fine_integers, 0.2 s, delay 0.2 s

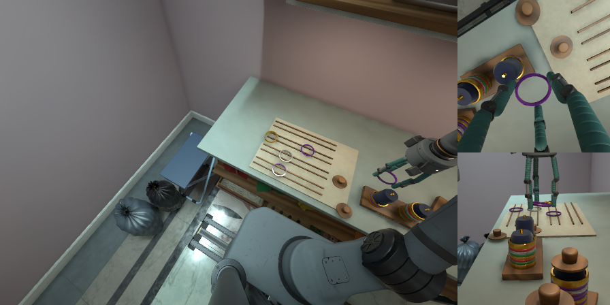R 527 -228 143, -1 0 -100, -26 97 0, 68. Base. Camera -2 201 788, 43 24 -87, 49 -87 0
52656,-22793,14326,4140,-31038,2,6766,0,0,0

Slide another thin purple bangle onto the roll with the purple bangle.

48141,-27108,14522,6793,-30632,19,6323,2,-9,-1
